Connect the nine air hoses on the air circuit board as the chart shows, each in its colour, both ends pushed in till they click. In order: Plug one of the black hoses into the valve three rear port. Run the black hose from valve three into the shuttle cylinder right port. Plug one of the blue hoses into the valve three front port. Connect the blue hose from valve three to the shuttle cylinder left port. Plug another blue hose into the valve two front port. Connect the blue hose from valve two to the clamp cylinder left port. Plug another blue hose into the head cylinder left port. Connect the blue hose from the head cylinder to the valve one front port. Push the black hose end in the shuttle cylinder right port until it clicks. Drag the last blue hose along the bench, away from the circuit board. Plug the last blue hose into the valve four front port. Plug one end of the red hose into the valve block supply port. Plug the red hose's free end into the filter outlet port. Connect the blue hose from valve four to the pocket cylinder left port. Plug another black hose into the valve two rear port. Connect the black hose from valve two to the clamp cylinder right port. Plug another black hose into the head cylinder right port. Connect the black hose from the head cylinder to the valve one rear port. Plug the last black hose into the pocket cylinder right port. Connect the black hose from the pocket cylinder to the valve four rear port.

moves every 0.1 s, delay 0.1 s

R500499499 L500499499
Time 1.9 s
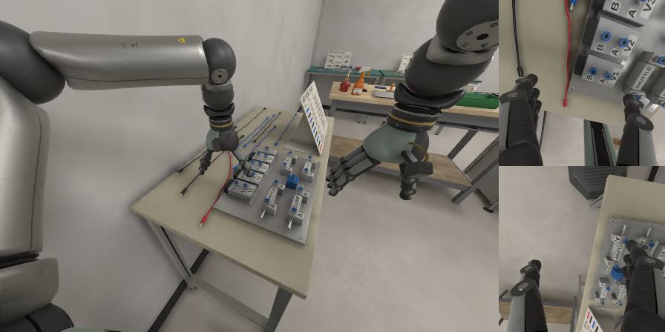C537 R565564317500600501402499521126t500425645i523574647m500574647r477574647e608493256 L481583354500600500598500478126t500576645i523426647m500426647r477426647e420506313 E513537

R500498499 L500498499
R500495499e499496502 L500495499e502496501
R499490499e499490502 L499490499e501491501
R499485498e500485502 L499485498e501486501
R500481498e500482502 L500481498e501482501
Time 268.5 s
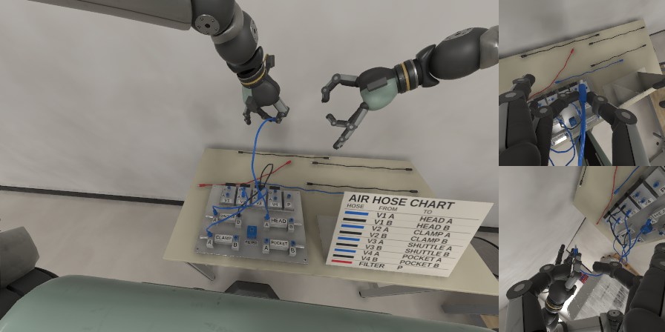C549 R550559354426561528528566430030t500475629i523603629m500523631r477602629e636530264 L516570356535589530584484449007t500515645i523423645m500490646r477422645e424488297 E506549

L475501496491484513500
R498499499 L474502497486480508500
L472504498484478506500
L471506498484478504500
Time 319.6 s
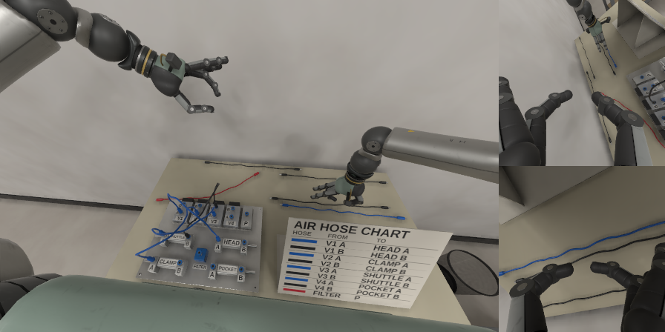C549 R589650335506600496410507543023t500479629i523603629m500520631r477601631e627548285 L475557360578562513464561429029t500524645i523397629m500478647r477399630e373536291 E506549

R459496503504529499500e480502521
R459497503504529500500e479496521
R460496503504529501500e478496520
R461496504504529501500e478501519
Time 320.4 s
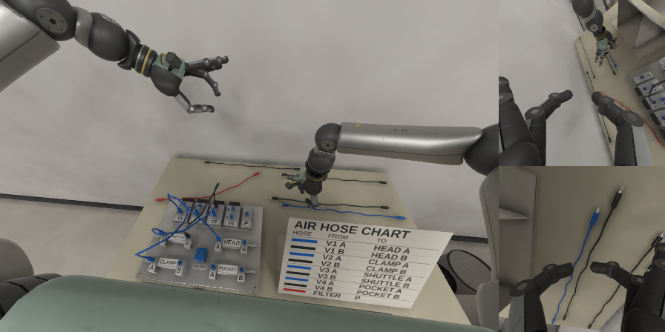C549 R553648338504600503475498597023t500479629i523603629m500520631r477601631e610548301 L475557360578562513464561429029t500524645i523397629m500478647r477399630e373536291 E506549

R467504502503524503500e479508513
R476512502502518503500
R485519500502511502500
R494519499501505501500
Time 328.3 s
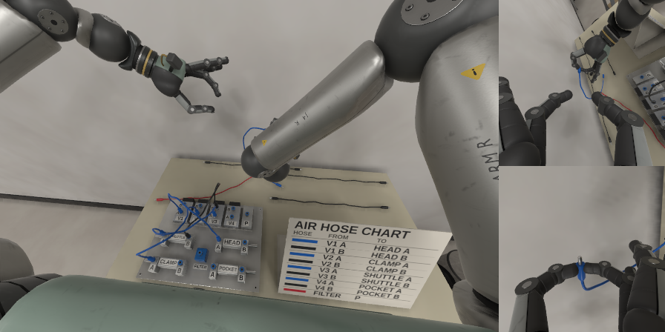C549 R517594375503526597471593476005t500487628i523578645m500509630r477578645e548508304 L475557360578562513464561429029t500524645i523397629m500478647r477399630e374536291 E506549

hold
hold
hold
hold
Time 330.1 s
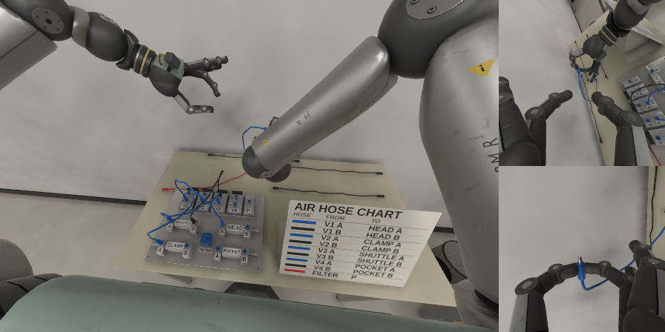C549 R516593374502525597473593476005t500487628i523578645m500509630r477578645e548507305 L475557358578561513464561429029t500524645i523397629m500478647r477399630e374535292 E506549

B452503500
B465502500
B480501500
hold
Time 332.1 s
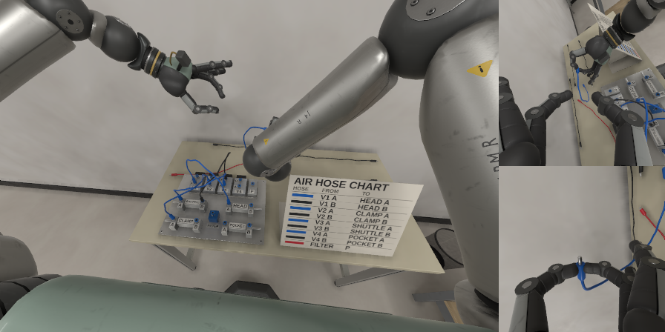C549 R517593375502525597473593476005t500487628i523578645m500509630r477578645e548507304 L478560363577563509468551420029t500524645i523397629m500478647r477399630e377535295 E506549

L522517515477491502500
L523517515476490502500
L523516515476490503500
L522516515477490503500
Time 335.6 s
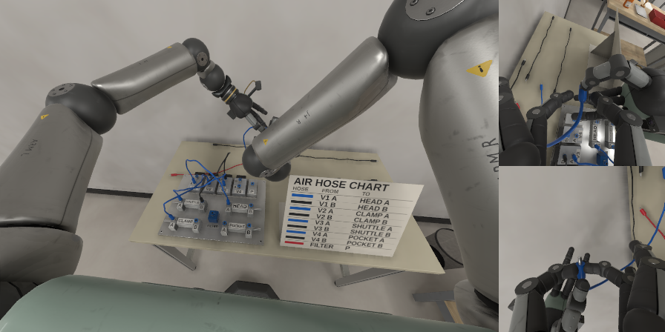C549 R516593375502525597473593476005t500487628i523578645m500509630r477578645e547507303 L514591373572567481498475403023t500521645i523397629m500481647r477399630e418544323 E506549

Lt500494500m500506500
Lt500494500m500506500
L501499498t500494500m500506500
Lt500499500m500506500
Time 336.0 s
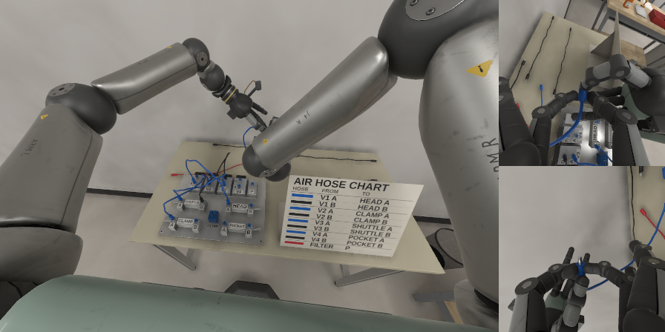C549 R516593375502525597473593476005t500487628i523578645m500509630r477578645e547507303 L514591373572567481498475403011t500516645i523397629m500487647r477399630e418544323 E506549

Lt500496498m500506497r500499499
Lt500490496i500504504m500515493r500501501
Lt500483492i500506505m500523487r500504504
Lt500482491i500506505m500525486r500507506
Lt500482492i500506505r500508506
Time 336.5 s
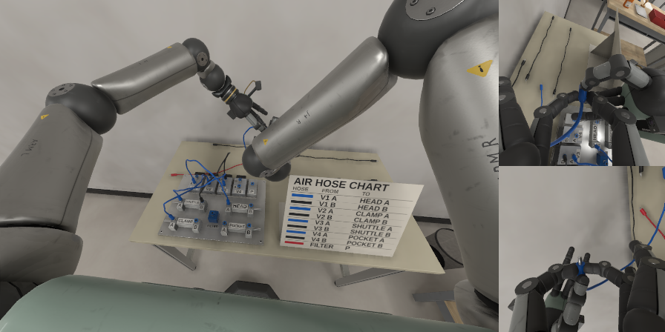C549 R516593375502525597473593476005t500487628i523578645m500509630r477578645e547507303 L514591373572567481498475403007t500514645i523400631m500489647r477400632e418544323 E506549

Lt500483492i500506505m500525487
Li500506505r500506504
Rt500511494m500480487 Li500506504r500507504
Rt500504498m500492496
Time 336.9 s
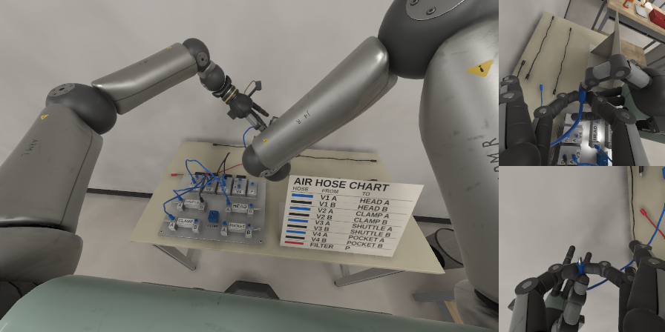C549 R516593375502525597473593476005t500487628i523578645m500509630r477578645e547507303 L514591373572567481498475403006t500513645i523406636m500489646r477408638e418544323 E506549

Rt500499500m500499500 Li500503502r500507504
Rm500501500 Li500504503r500507504
Rt500500499
Rt500500499m500501499 Li500502501r500505502
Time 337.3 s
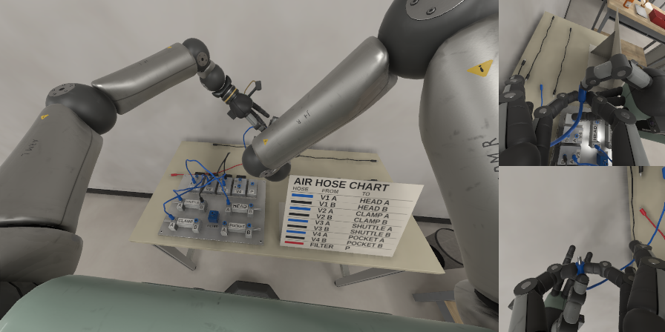C549 R516593375502525597473593476008t500485629i523578645m500510631r477578645e547507303 L514591373572567481498475403006t500513645i523411640m500489646r477416642e418544323 E506549

Rt500498499i500502499m500503499r500502499 Li500499499
Rt500493500i500509495m500509500r500509495
Rt500488502i500514493m500513500r500514492 Lr500502501
Rt500487500i500518489m500510500r500514492
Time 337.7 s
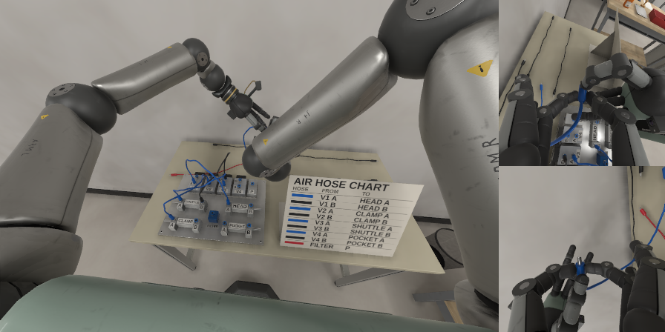C549 R516593375502525597473593476011t500484628i523578644m500512630r477578645e547507303 L514591373572567481498475403006t500513645i523416643m500489646r477421644e418544323 E506549

Rt500494501i500514491r500513491
Rt500499500i500511492r500511492
Rt500502500i500507495r500509493
Ri500505496
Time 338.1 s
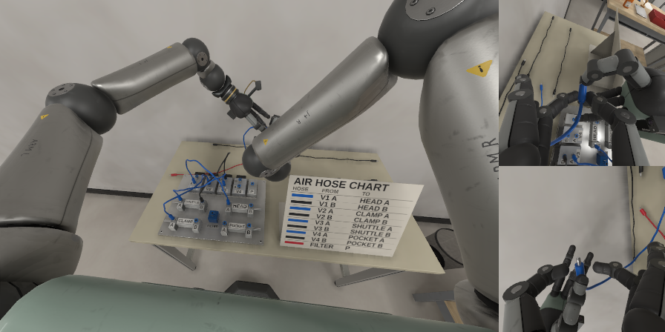C549 R516593375502525597473593476032t500473629i523598633m500523630r477596634e547507303 L514591373572567481498475403006t500513644i523416643m500489646r477422645e418544323 E506549

Rr500503497
Rr500502498
hold
hold
R502499498
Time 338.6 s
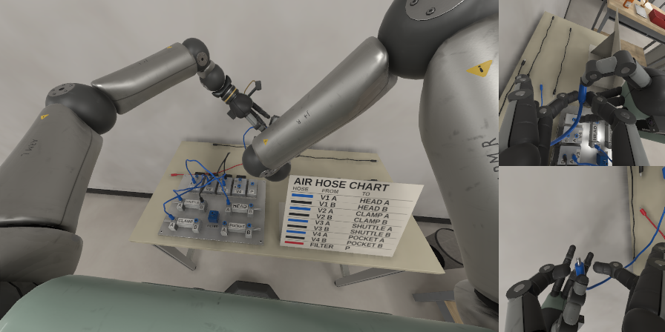C549 R516593375502525597473593476031t500475629i523602630m500523630r477602630e547507303 L514591373572567481498475403006t500513644i523416643m500489646r477423645e418544323 E506549

R506500497
R512502496
R523503494
R533502492
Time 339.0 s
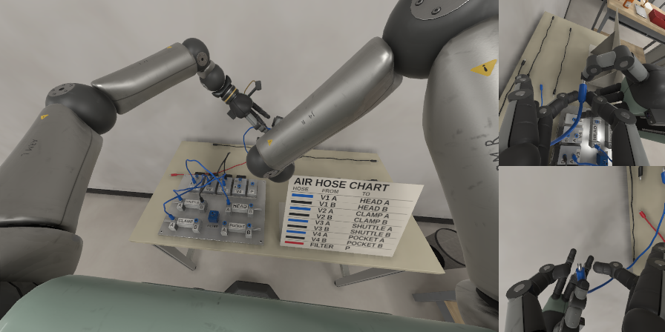C549 R520594374502525597473593476031t500475629i523602630m500523630r477602629e549507304 L514591373572567481498475403006t500513644i523416643m500489646r477423645e418544323 E506549

R543495491e550494498
R549488491499501501500e576492491
R547483491497503503500e581490481
R537480490494505506500e572493475
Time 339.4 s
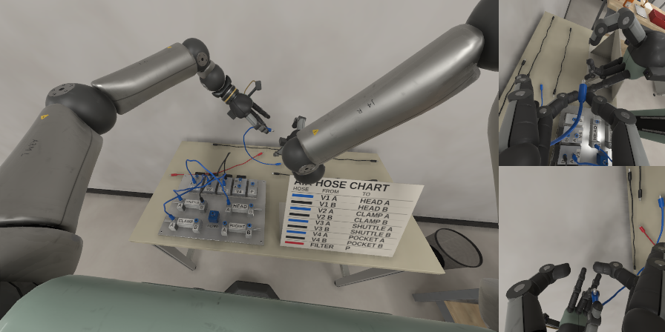C549 R539591372503526596472593476031t500475629i523602630m500523630r477602629e570505302 L514591373572567481498475403006t500513644i523416643m500489646r477423645e418544323 E506549

R521480490490509509500e555499479
R508483491486512512500e532499484
R501484493483514515500e518493485
R499484494482514516500
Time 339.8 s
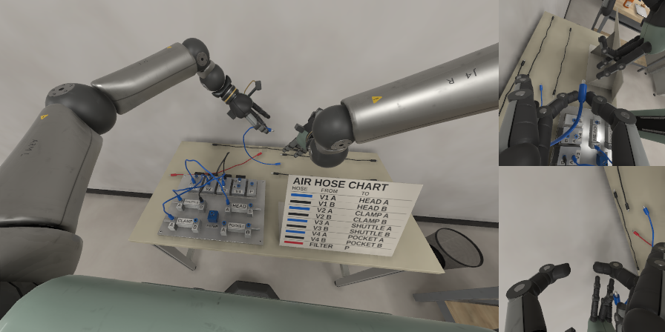C549 R547583369511543589454582466031t500475629i523602630m500523630r477602629e592502294 L514591373572567481498475403006t500513644i523416643m500489646r477423645e417544323 E506549

R500485493482513517500 L500499498501501500500
R501485492482512518500 L501500496503504502500
R502485492482510519500 L500500494506508504500
R502485492482508520500 L499501493509513506500
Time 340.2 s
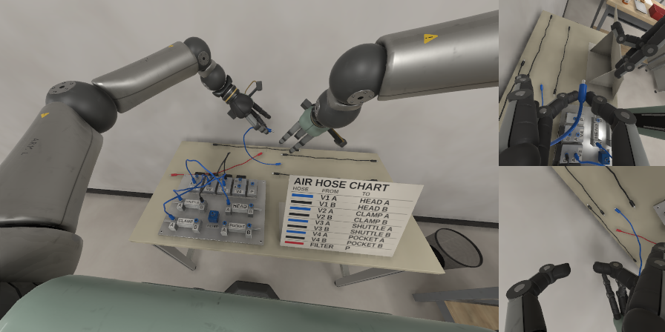C549 R547577366511569572429556457031t500475629i523602630m500523630r477602629e600499287 L514591373570569480494478403006t500513644i523416643m500489646r477423645e418543323 E506549

R502486492482507521500 L498502491512518508500
R502485492483506522500 L498502488514522510500
R503486492485504522500 L497503487515523511500e526470498
R503486492486502524500 L497504486514523511500e527472497
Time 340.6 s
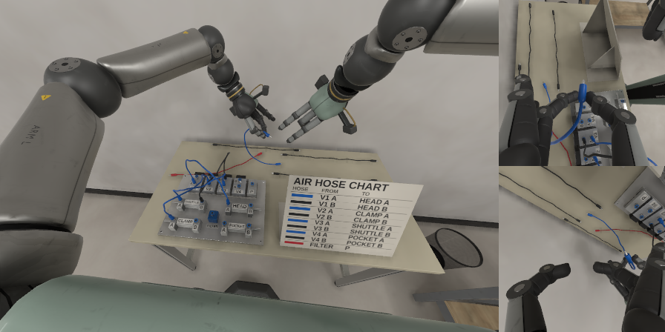C549 R548572362492586551413519455031t500475629i523602630m500523630r477602629e610502281 L513593369555580476469493405006t500513644i523416643m500489646r477423645e426534324 E506549

R502485491487501525500 L496506485513523512500e529473496
R502484491489500525500 L496508485512523513500e531470493
R502485490491498526500 L496510485512523514500e530473492
R502485490493497527500 L495511484512523514500e526479492
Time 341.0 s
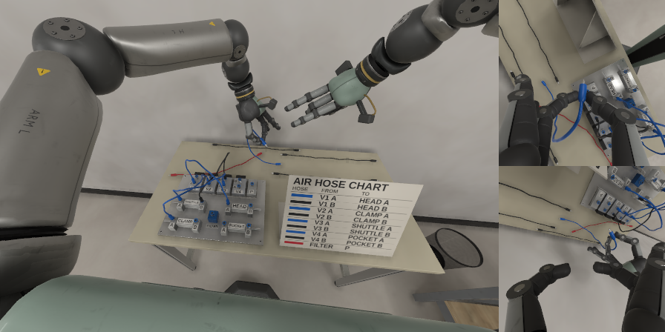C549 R548565359461585535413478456031t500475629i523602630m500523630r477602629e622511275 L510597363530593478438501421006t500513644i523416643m500489646r477423645e435521322 E506549

R502486490496497526500 L495513483513523513500e519483492
R501487491498497524500 L494513483514523511500
R499489492500497518500 L494514483515523510500
R498493495501498511500 L493515482516523509500
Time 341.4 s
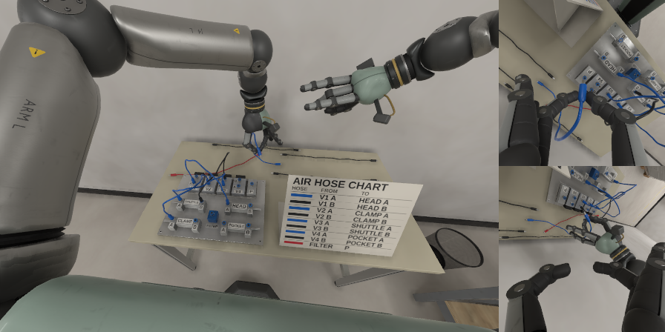C549 R549559355431567528429446455031t500475629i523602630m500523630r477602629e633524267 L507603357507599491415501448006t500513644i523416643m500489646r477423645e442513318 E506549

R498497497500499505500 L492516482516523507500
L491517483517523505500
L491521482518522504500
L492524481518520503500
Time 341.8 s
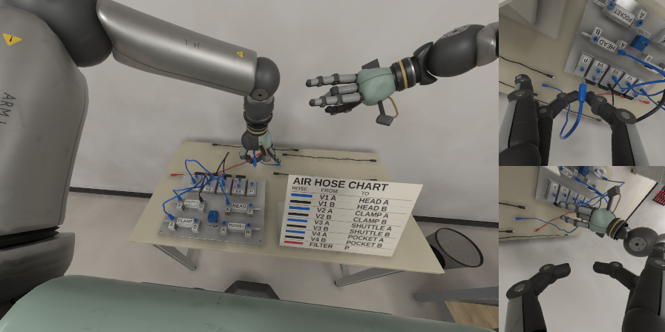C549 R549558354426562527434441453031t500475629i523602630m500523630r477602629e635528265 L505611351498599515402501480006t500513644i523416643m500489646r477423645e441508316 E506549

L490530479517517502500t500486494m500522489
L488535479516514501500t500491497m500515493r500501500
L485538487514510500500t500493498m500512495
L482538498511506500500t500492497m500514494
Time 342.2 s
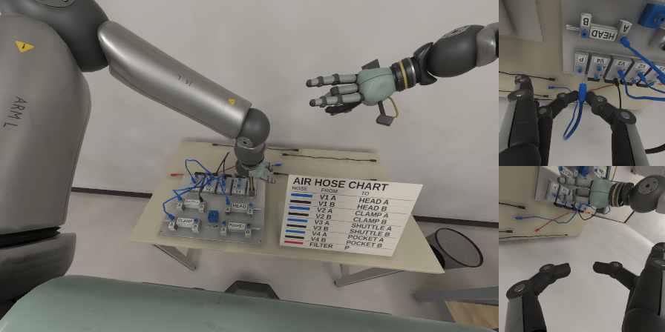C549 R549558354426562527434441453031t500475629i523602630m500523630r477602629e635528265 L500625343502592539400500504007t500514645i523416643m500489647r477423645e440511318 E506549

L479534514506504500500r500499500
L477530525503502500500e473534512
L479525527e466538511
L483521521t500490496m500515493e470534507
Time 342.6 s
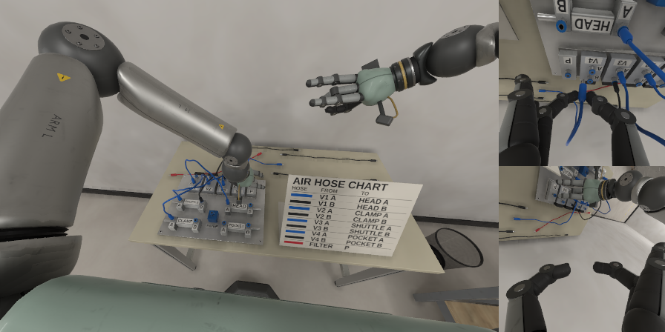C549 R549558354426562527434441454031t500475629i523602630m500523630r477602629e635528265 L492639350504589546400499509007t500514645i523416643m500489647r477422645e435522322 E506549

L489514513m500516493e481525504
L495508505e490516502
L499503501t500489496e495509501
hold
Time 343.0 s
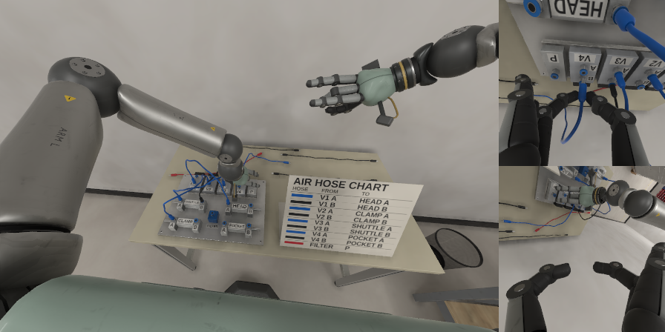C549 R549558354426562527434441454031t500475629i523602630m500523630r477602629e636528264 L489645355504588547400500509007t500514645i523416643m500489647r477422645e427533324 E506549

hold
hold
hold
hold
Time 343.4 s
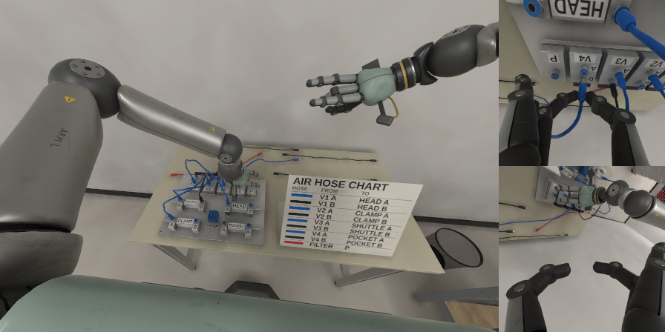C549 R549558354426562527434441453031t500475629i523602630m500523630r477602629e636528264 L489645355504588547400500509007t500513645i523416643m500489647r477422645e427534324 E506549

R498499498 L499499499
R496498498 L498499500
R496498499
L498499499
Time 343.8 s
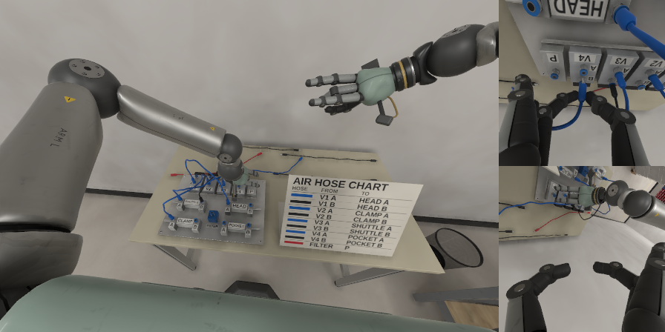C549 R548558354426562527434441453031t500475629i523602630m500523630r477602629e635528265 L488644356504588547400500509007t500513645i523416643m500489647r477422645e426534324 E506549

hold
hold
hold
R498499498 L499500498502500499500
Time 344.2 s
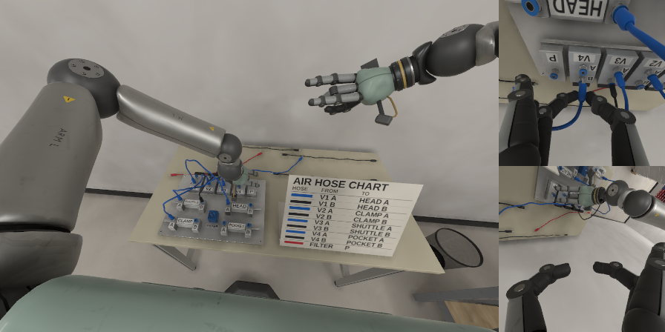C549 R548558354426562527434441453031t500475629i523602630m500523630r477602629e635528265 L488644356504588547400500509007t500513645i523416643m500489647r477422645e426534324 E506549

L499502498504500498500
L498504498507500497500
L498504498509500497500e493514501
L498505498509500497500e490521501
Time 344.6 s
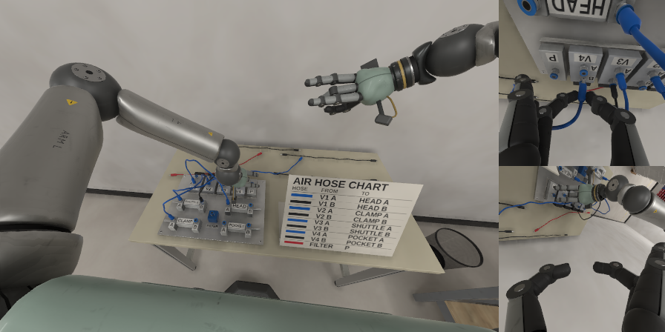C549 R548558354426562527434441453031t500475629i523602630m500523630r477602629e635528265 L488645355506586552400502509007t500513645i523416643m500489647r477422645e425536324 E506549

L498505498509500497500e492520501
L498504498508500497500e497512501
L499502498506500498500e498507499
L499501498
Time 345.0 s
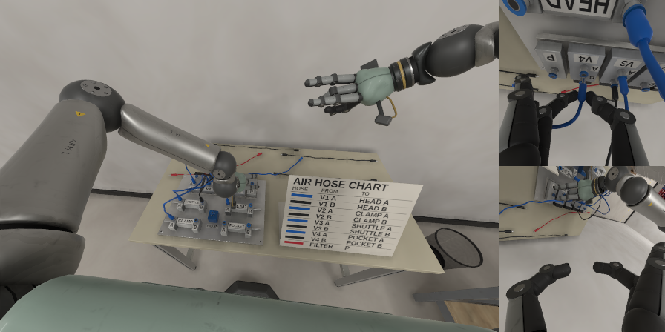C549 R548558354426562527434441454031t500475629i523602630m500523630r477602629e636528265 L488648355510577563401505509007t500513645i523416643m500489647r477422645e423543325 E506549

hold
hold
L499499499498500500500
L499499500496500499500
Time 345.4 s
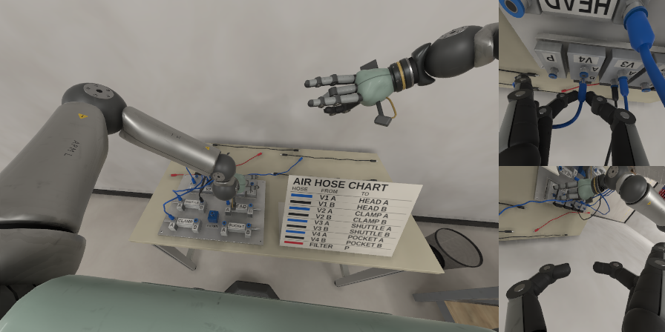C549 R548558354426562527434441454031t500475629i523602630m500523630r477602629e635528265 L488648355510577564401505509007t500513645i523416643m500489647r477422645e423544325 E506549

L499498500494500499500
L499498500492500500500
L500498500493500500500
L500498500495500500500
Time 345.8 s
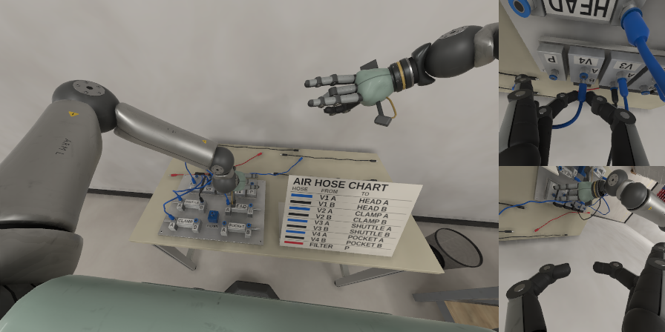C549 R548558354426562527434441454031t500475629i523602630m500523630r477602629e636528265 L488648355510582556401506509007t500513645i523416643m500489647r477422645e420543324 E506549

hold
hold
hold
L499502498
L499503498
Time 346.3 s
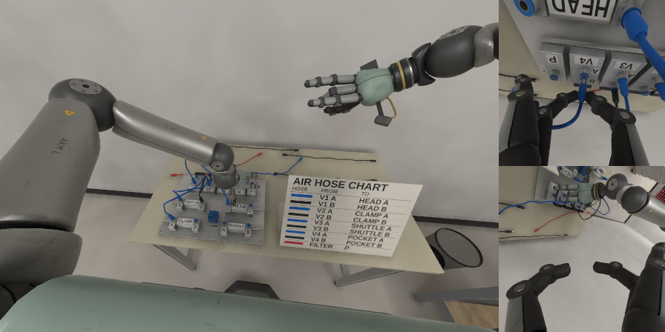C549 R548558354426562527434441454031t500475629i523602630m500523630r477602629e636528265 L488648356510584553401506508007t500513645i523416643m500489647r477422645e420542324 E506549

L499504498
L499504499
L499504499
L498503499t500489495m500518492
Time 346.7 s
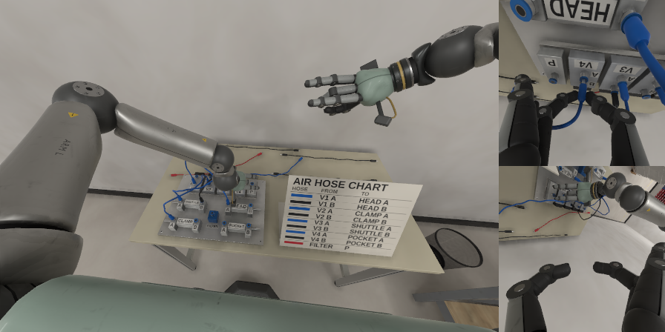C549 R548558354426562527434441454031t500475629i523602630m500523630r477602629e636528265 L488650355510584553401507508007t500513645i523416643m500489647r477422645e420544324 E506549

Lt500487494m500520490
Lt500486494m500523489
L499503499499500500500t500485493m500525487
Lt500484493m500526486
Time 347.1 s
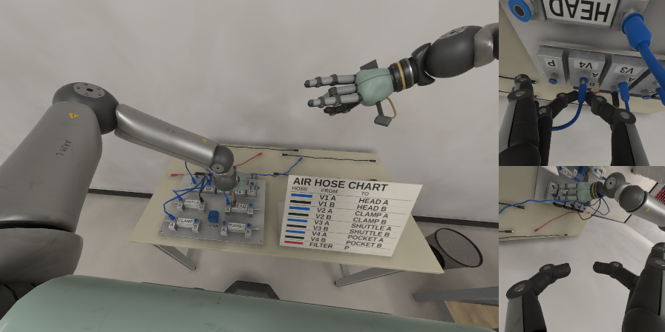C549 R548558354426562527434441453031t500475629i523602630m500523630r477602629e635528265 L488650356510584554401507508006t500513644i523416643m500489647r477422645e420544324 E506549

hold
hold
L498500498
L498498498e502496500
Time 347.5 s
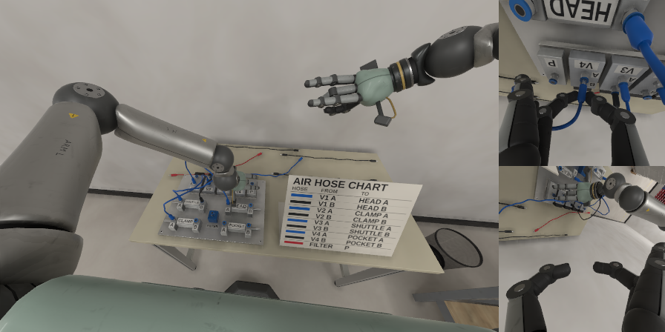C549 R548558354426562527434441453031t500475629i523602630m500523630r477602629e635528265 L488650356510584553401507508006t500512644i523416643m500489646r477422645e420544324 E506549

L498496499
L499494499t500486494m500522489
Lt500491497m500515494r500501500
Lt500493497m500512495
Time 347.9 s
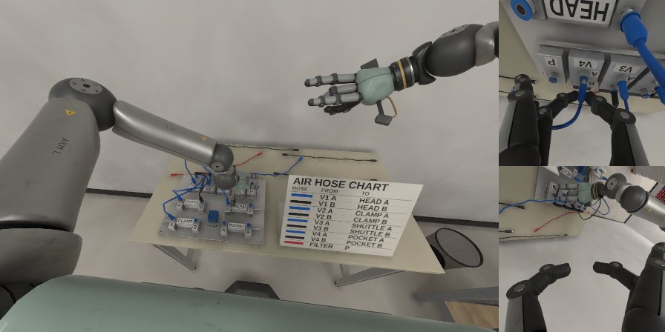C549 R548558354426562527434441454031t500475629i523602630m500523630r477602629e635528265 L488649355510584553401507508006t500513644i523416643m500489646r477422645e420542324 E506549

hold
Lr500499500
Lm500513494
hold
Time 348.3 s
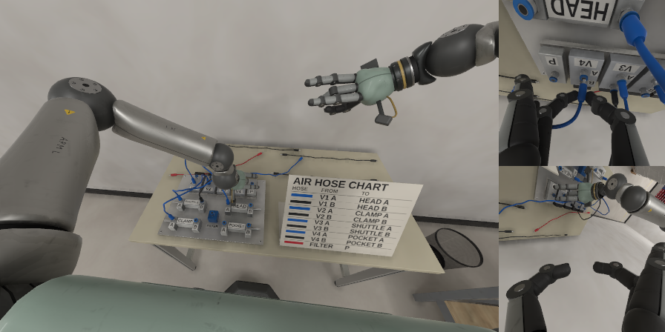C549 R548558354426562527434441454031t500475629i523602630m500523630r477602629e635528265 L488648355510584553401507508007t500513645i523416643m500489647r477423645e420542324 E506549

L500500500
L500500501
L500502501
L500504501
L499504500
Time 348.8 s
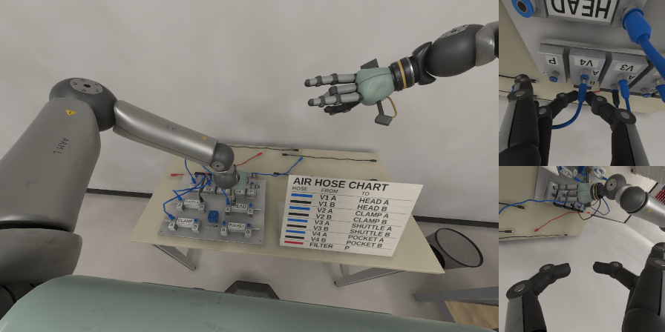C549 R548558354426562527434441454031t500475629i523602630m500523630r477602629e635528265 L488649356510584553401507508007t500513645i523416643m500489647r477422646e420542324 E506549

L499502499
hold
hold
L499500499
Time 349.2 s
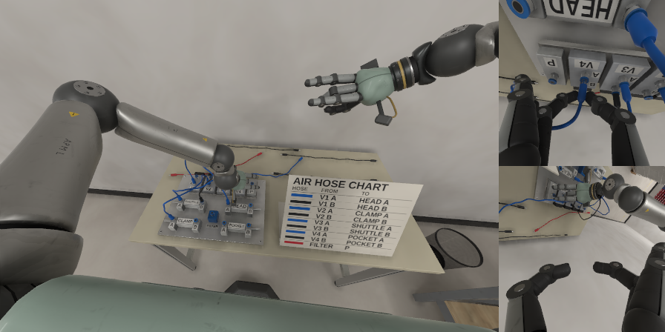C549 R548558354426562527434441454031t500475629i523602630m500523630r477602629e635528265 L488650356510584553401507508007t500513644i523416643m500489647r477422646e420543324 E506549

Lt500490496i500495497m500516493r500499499
L498500499t500488495m500520491
hold
L498502499t500488495m500521490
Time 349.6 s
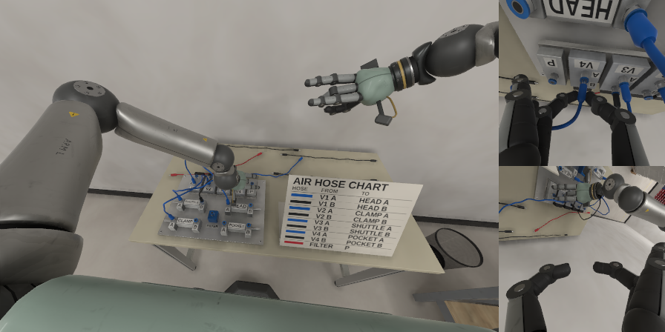C549 R548558354426562527434441454031t500475629i523602630m500523630r477602629e635528265 L488650356510584553401507508006t500513644i523413642m500489647r477422645e420543324 E506549

L498504499t500485493m500524487
L498506499t500483492m500528485r500501500
L498508499t500480490m500532482
L498509499t500478489m500535479
